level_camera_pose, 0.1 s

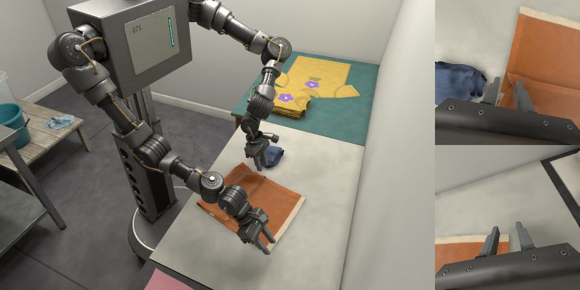R 137 898 507, 56 77 -31, -50 0 -87, 36. L 156 900 873, 25 95 -20, -61 0 -79, 32. Base. Camera 1772, -2 67 75, 100 3 0
R534725377556577469450500413036 L539725468525595480439500421032 B500500500

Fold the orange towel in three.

L550725459527593476436499423032
